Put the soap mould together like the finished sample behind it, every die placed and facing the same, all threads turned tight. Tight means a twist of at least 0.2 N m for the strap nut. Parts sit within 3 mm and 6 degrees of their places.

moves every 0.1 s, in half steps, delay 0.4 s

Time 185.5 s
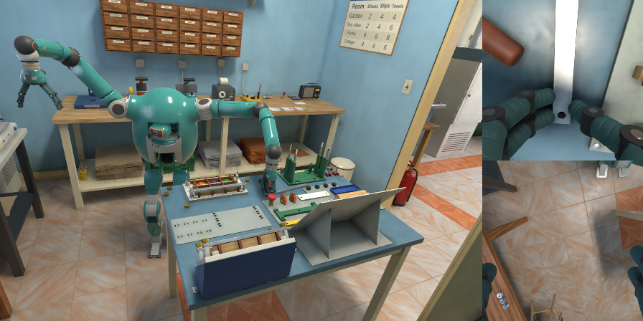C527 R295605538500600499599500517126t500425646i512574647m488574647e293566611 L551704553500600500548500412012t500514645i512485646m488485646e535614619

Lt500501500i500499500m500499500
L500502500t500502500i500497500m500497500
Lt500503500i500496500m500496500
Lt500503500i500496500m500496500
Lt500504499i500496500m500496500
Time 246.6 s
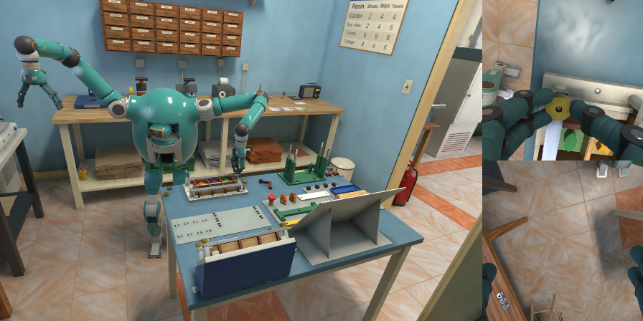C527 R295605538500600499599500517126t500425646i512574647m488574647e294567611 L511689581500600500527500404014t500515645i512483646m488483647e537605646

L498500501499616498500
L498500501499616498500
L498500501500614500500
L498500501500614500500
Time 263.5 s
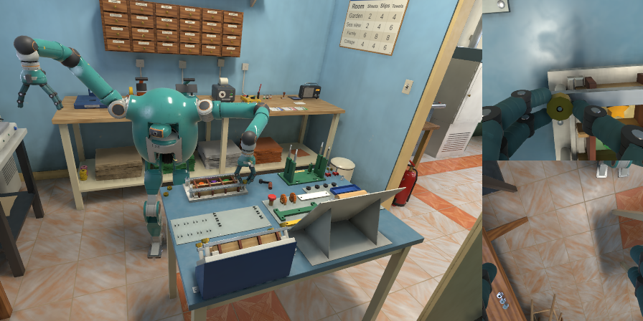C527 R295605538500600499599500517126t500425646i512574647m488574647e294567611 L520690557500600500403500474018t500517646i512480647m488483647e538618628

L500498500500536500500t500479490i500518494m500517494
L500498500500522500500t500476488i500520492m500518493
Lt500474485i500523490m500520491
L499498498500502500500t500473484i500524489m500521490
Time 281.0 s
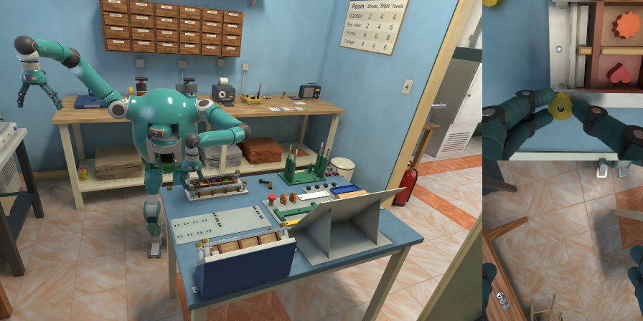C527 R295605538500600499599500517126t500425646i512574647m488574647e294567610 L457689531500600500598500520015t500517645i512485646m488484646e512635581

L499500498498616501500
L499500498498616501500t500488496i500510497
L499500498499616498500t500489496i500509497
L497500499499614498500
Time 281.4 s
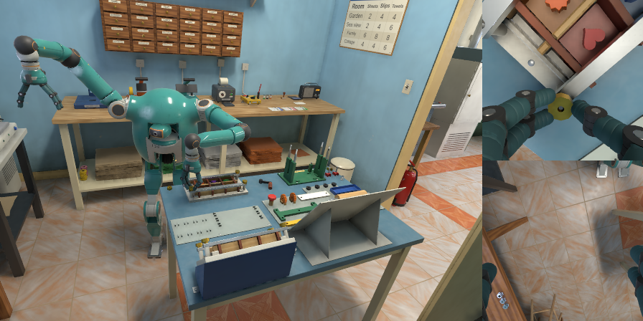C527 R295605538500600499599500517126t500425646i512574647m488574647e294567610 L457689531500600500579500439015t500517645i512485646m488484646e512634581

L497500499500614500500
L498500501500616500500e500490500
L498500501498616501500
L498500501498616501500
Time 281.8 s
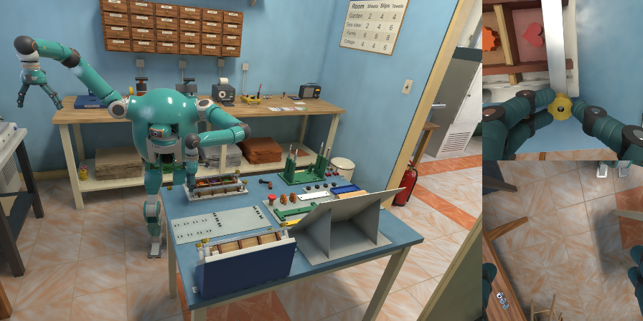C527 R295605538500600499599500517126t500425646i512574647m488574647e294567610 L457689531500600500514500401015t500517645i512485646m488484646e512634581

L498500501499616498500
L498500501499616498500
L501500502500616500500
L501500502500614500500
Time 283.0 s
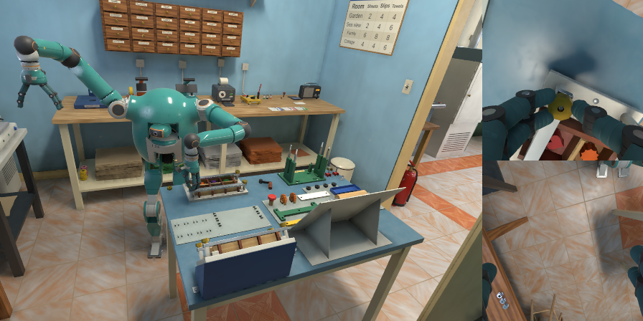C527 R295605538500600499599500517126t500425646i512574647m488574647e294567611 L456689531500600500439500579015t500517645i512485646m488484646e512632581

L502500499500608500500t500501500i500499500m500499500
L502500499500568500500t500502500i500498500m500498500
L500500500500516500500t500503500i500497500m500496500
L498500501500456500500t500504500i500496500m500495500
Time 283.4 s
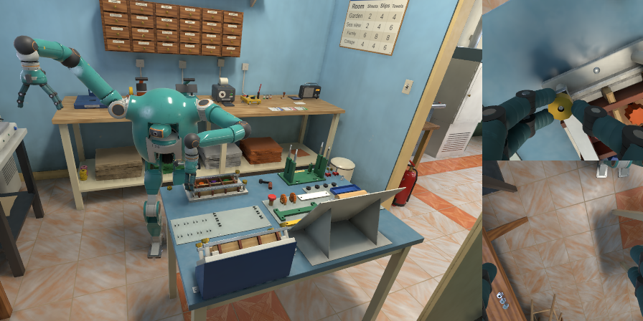C527 R295605538500600499599500517126t500425646i512574647m488574647e294567610 L457689531500600500532500595015t500517645i512485647m488484646e512631581

L498500501500408500500t500505500i500494500m500495500
L498502501500388500500t500503500i500496500
L498502501501384502500
L498500501501384502500
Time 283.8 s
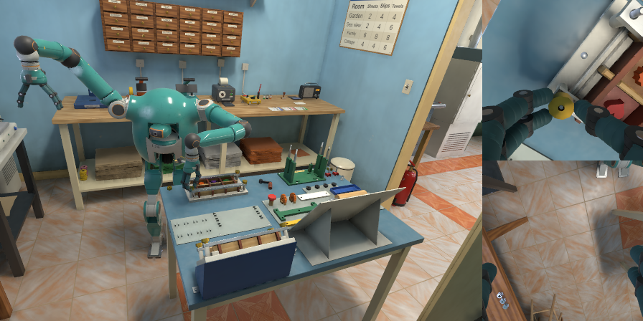C527 R295605538500600499599500517126t500425646i512574647m488574647e294567610 L457689531500600500545500589022t500521646i512482647m488481647e512630581

L499498498500386500500
L499500498500386500500
L499500498501384502500e499496498
L499500498501384502500
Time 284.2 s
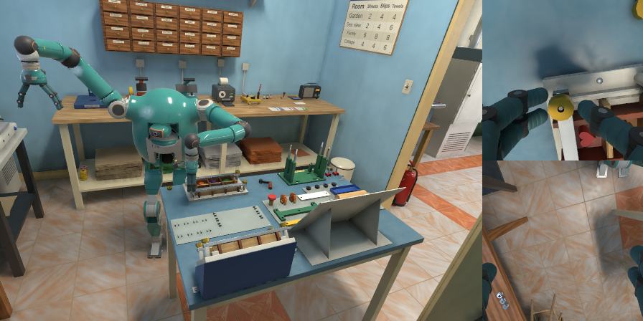C527 R295605538500600499599500517126t500425646i512574647m488574647e294567610 L456689531500600500462500592029t500524646i512478647m488478647e512631581

L499498498500384500500
L499500498500384500500
L501500497501386502500
L502500499501386502500
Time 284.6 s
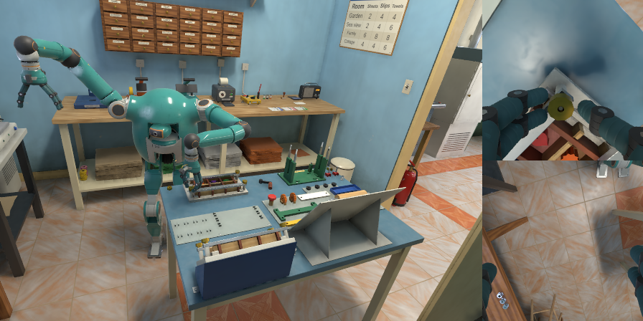C527 R295605538500600499599500517126t500425646i512574647m488574647e294567610 L456689531500600500405500530029t500524646i512478647m488478647e512631581

L502500499502384499500
L502500499502384499500
L502500499500384500500
L502500499500386500500
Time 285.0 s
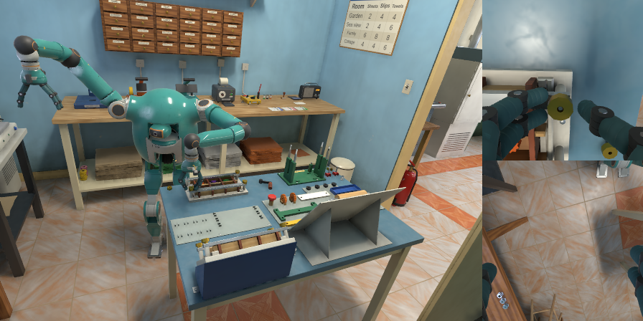C527 R295605538500600499599500517126t500425646i512574647m488574647e294567610 L456689531500600500410499456029t500524646i512478647m488478647e512632581

L500500500501386502500e501498502
L501502502501384502500
L503502501500384500500
L503502501500384500500
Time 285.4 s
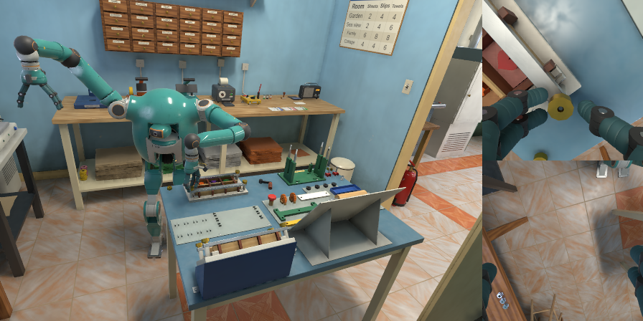C527 R295605538500600499599500517126t500425646i512574647m488574647e294567610 L457689530500600500477500403029t500524646i512478647m488478647e511633581

L500498500500386500500
L501500502501386502500
L501500502501384502500t500496500i500505500m500504500
L501500502503384501500t500495500m500505500e500498500
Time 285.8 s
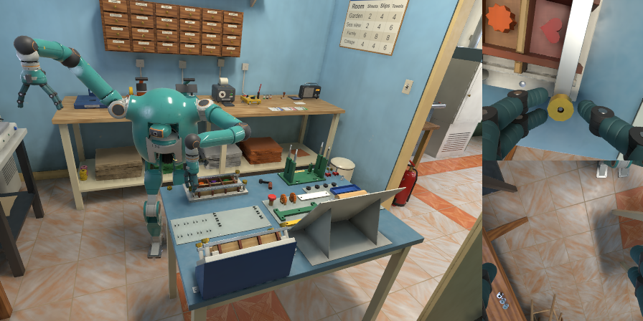C527 R295605538500600499599500517126t500425646i512574647m488574647e294567610 L457689531500600500568500427029t500524646i512478647m488478647e512634581

L499500503502392499500t500495500i500505500m500505500
L498500501500434500500t500495500i500505500m500505500
L498500501500478500500t500495500i500506500m500505500
L500500500500496500500t500499500i500501500m500505500
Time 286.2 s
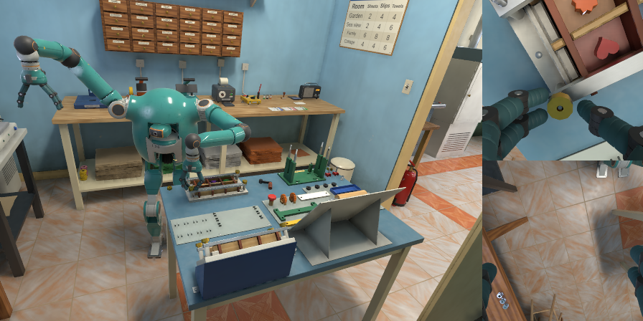C527 R295605538500600499599500517126t500425646i512574647m488574647e294567611 L457689531500600500600500495026t500522646i512479647m488479647e512635581

Lt500496499i500503499m500503499
L500500500500508500500t500490496i500508497m500507497
L502500499500548500500t500483493i500513495m500511495
L502500499500592500500t500487494i500510496m500509496
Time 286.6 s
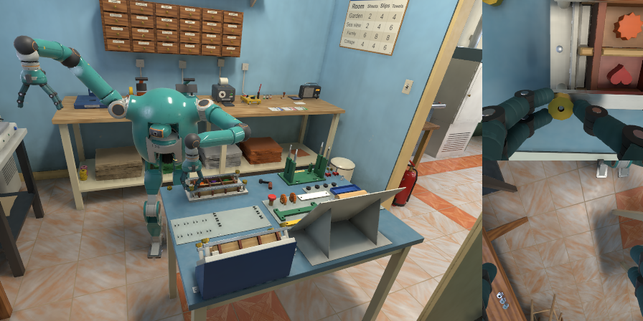C527 R295605538500600499599500517126t500425646i512574647m488574647e294567611 L457689531500600500594500535018t500518646i512484647m488483647e512634581

L501500497500612500500t500488495
L499500498500616500500
L499500498497616499500
L499500498497614499500
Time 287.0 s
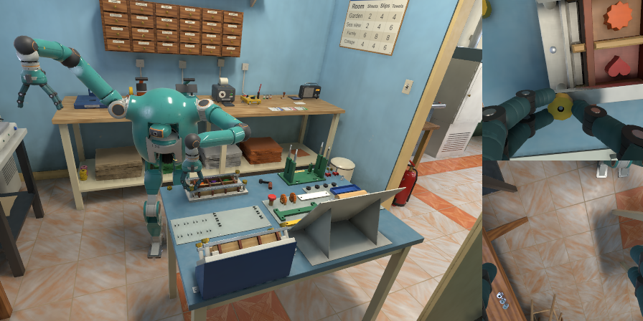C527 R295605538500600499599500517126t500425646i512574647m488574647e294567611 L457689531500600500600500499015t500516645i512485647m488484646e512634581

L499498498500614500500
L497498499500616500500
L497500499497616499500
L498500501497616499500
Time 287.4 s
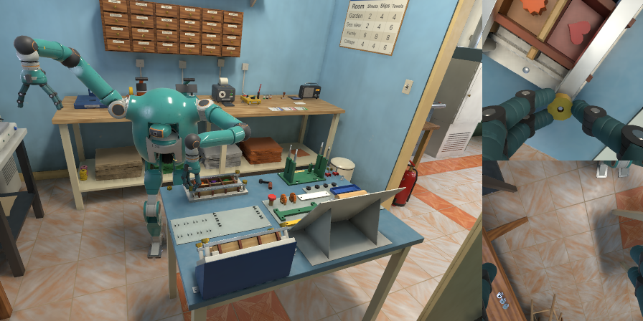C527 R295605538500600499599500517126t500425646i512574647m488574647e294567611 L457689531500600500564500423015t500516645i512485646m488484646e512634581

L498498501500616500500
L498500501500616500500
L498500501499616498500
L500498500499616498500
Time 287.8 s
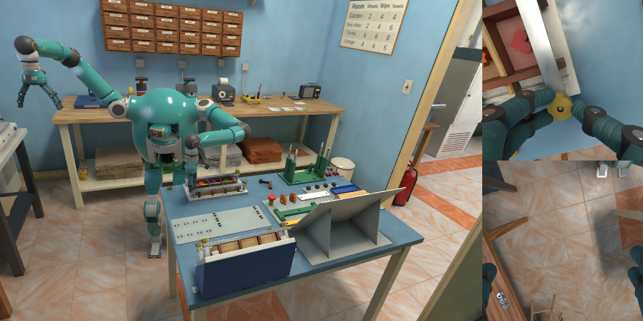C527 R295605538500600499599500517126t500425646i512574647m488574647e294567611 L457689530500600500482500402015t500516645i512485646m488484646e512633581

L500500500500614500500
L501500502500614500500
L501498502498616501500t500488495e502490499
L501500502500616500500
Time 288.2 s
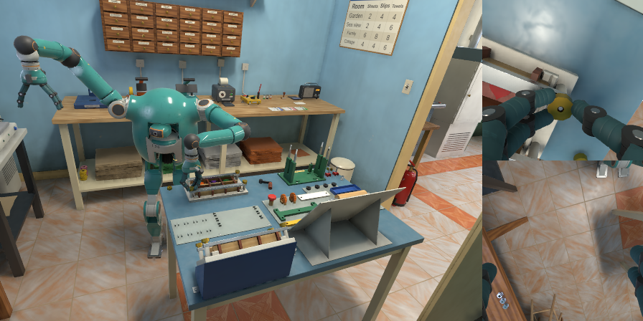C527 R295605538500600499599500517126t500425646i512574647m488574647e294567611 L456689531500600500418500442015t500516645i512485646m488484646e511633581

L501500502500616500500m500509497
L501498502500616500500
L503498501498616501500
L502500499498616501500
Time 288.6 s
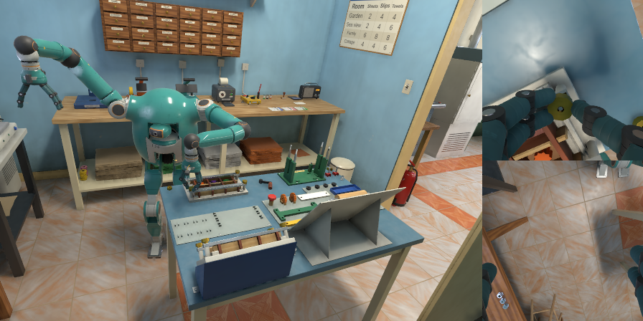C527 R295605538500600499599500517126t500425646i512574647m488574647e294567610 L456689531500600500407500536015t500517645i512485646m488484646e512632581

L502500499499614498500
L502498499499614498500t500490496i500508497m500507497
L502498499500616500500t500497499i500503499m500502499
L502500499500608500500t500501500i500499500m500499500
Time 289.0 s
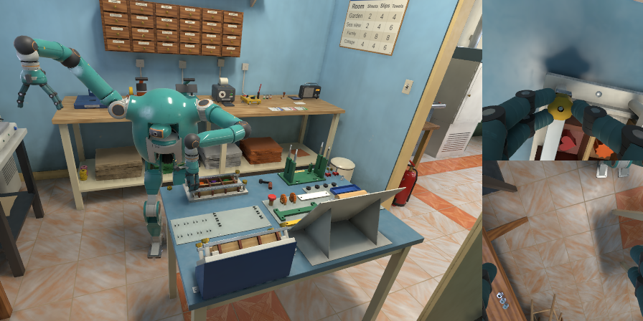C527 R295605538500600499599500517126t500425646i512574647m488574647e294567610 L456689531500600500468500595015t500517645i512485646m488485646e512631581

L502500499500566500500t500502500i500498500m500498500
L500500500500516500500t500503500i500497500m500496500
L498500501500456500500t500504500i500496500m500496500
L498500501500410500500t500504500i500494500m500495500e500494500
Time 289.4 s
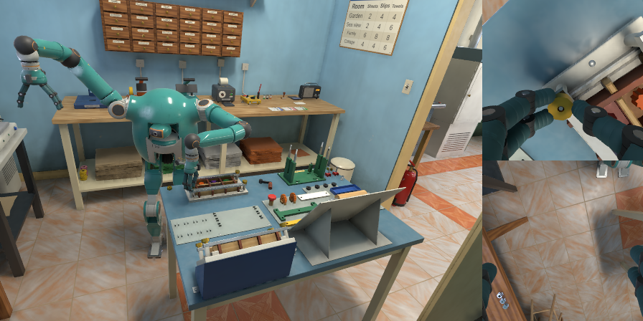C527 R295605538500600499599500517126t500425646i512574647m488574647e294567610 L457689531500600500550500587017t500518646i512484647m488484646e512631581

L498500501500392500500i500496500
L498500501500388500500
L498502501501388502500
L499500498501388502500
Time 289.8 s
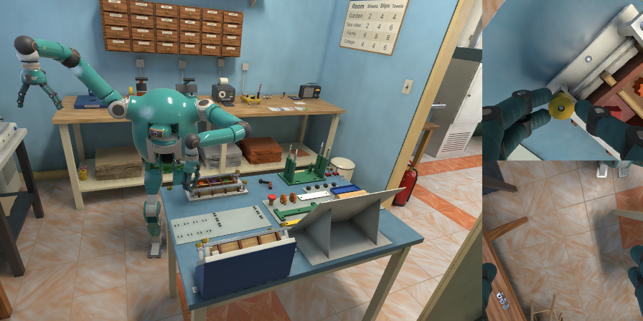C527 R295605538500600499599500517126t500425646i512574647m488574647e294567610 L457689531500600500537500593023t500521646i512481647m488480646e512631581

L499500498500388500500
L499500498500388500500
L499500498501388502500
L499500498501388502500
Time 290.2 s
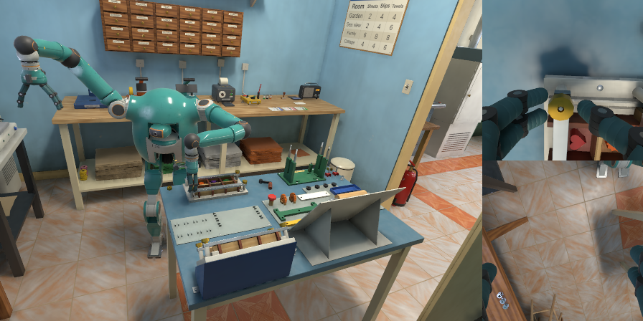C527 R295605538500600499599500517126t500425646i512574647m488574647e294567610 L456689531500600500445500584029t500523646i512478647m488477646e512631581

L500500500500388500500e499496498
L500500500502388499500
L501498497501388502500
L501498497501388502500
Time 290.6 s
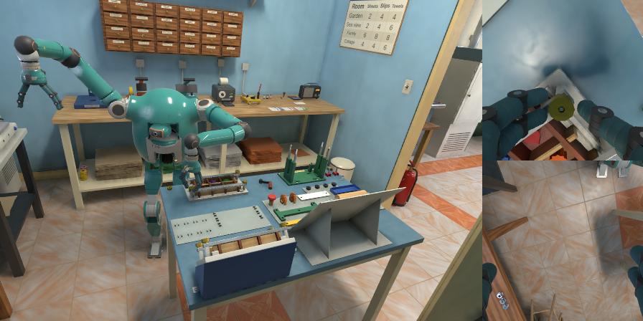C527 R295605538500600499599500517126t500425646i512574647m488574647e294567610 L456689531500600500403500525029t500523646i512478647m488477646e512632581

L502500499500388500500
L502502499500386500500
L500500500500386500500
L501500502501388502500
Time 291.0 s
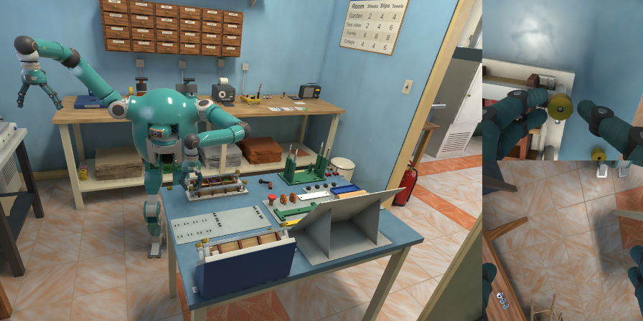C527 R295605538500600499599500517126t500425646i512574647m488574647e294567610 L456689530500600500424500435029t500523646i512478647m488477646e512632581

L503500501501388502500
L503500501502388499500t500495500i500504500m500504500e500496500
L500500500502388499500i500505500
L500500500500396500500t500495500i500505500m500504500
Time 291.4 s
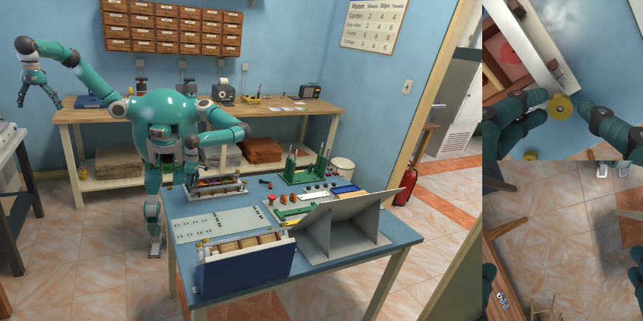C527 R295605538500600499599500517126t500425646i512574647m488574647e294567610 L456689530500600500489500401029t500523646i512478647m488477646e512633581

L501502502501436502500t500495500i500505500m500504500
L500500500500478500500t500495500i500505500m500504500
L500500500500496500500t500500499i500505500m500505500
L500500500t500496498i500503499m500502499
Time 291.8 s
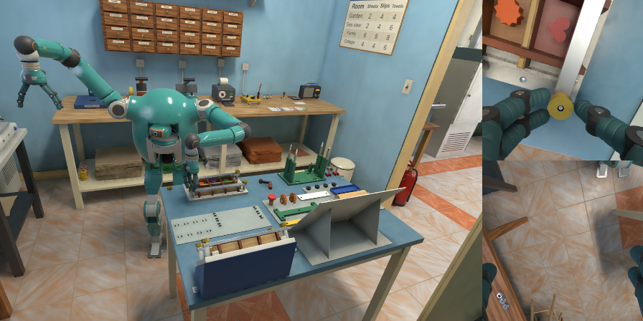C527 R295605538500600499599500517126t500425646i512574647m488574647e294567610 L457689531500600500573500432021t500519646i512482647m488481646e512634581

L500500500500508500500t500488495i500508496m500507497
L501500497500544500500t500478490i500515493m500514494
L499500498500584500500t500470483i500522489m500522490
L497498499498602501500t500471484
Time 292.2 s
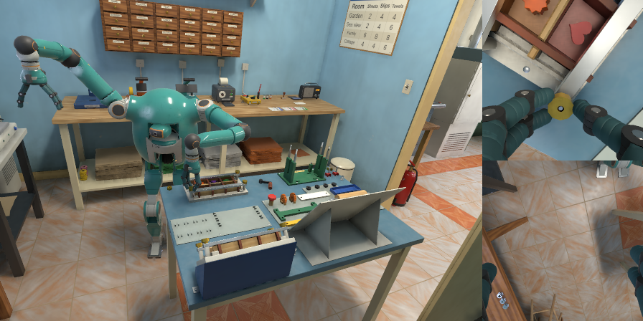C527 R295605538500600499599500517126t500425646i512574647m488574647e294567610 L457689531500600500580500440018t500519646i512484647m488483647e512634581

L498498501497606499500i500522490
L498498501499606498500
L498498501499606498500i500522490
L498498501500606500500
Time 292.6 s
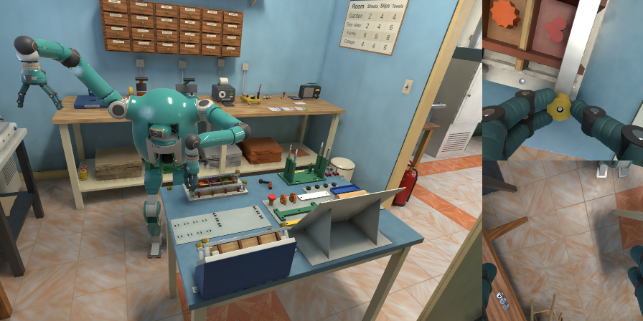C527 R295605538500600499599500517126t500425646i512574647m488574647e294567610 L457689530500600500548500412014t500515645i512485646m488484646e512634581

L499498503500606500500
L499498503500606500500
L501498502498606501500
L501498502498604501500e503490501
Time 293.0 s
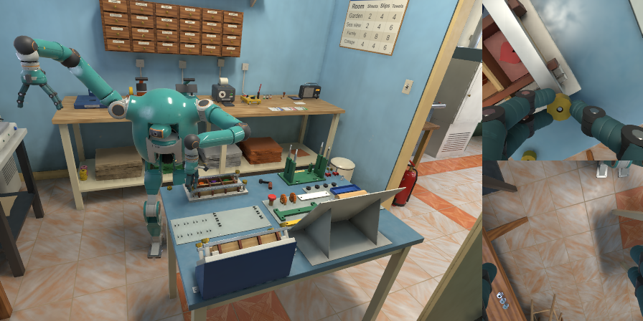C527 R295605538500600499599500517126t500425646i512574647m488574647e294567610 L456689530500600500470500405013t500515645i512485646m488484646e511633581

L501498502499604498500
L501498502499606498500
L503498501500606500500
L503498501498606501500
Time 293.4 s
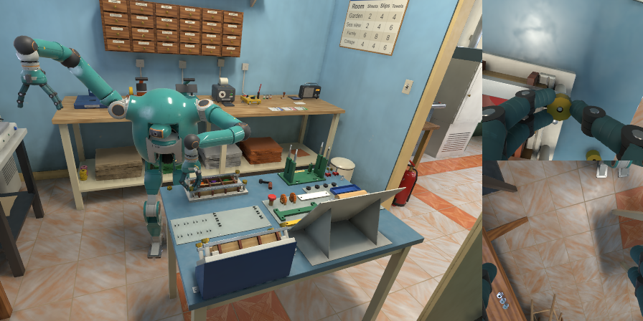C527 R295605538500600499599500517126t500425646i512574647m488574647e294567610 L456689531500600500410500455013t500515645i512485646m488484646e511633581

L503498501498606501500
L502498499500606500500
L502498499500606500500
L502498499498606501500
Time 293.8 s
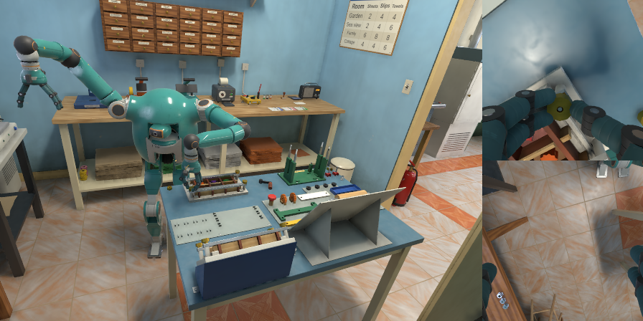C527 R295605538500600499599500517126t500425646i512574647m488574647e294567610 L456689531500600500409500542013t500515645i512485646m488484646e512632581

L502498499498598501500
L501498497499562498500
L499498498499524498500
Lt500472485i500524489
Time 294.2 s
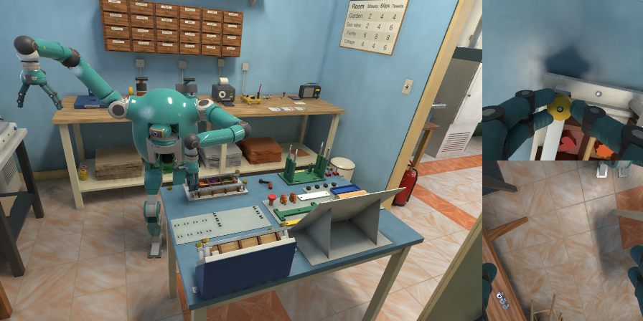C527 R295605538500600499599500517126t500425646i512574647m488574647e294567610 L456689532500600500458500591014t500515645i512485646m488484646e512632581

hold
Lt500479490i500519492m500515494
Lt500492497i500507498m500505498
Lt500501500i500499500m500499500
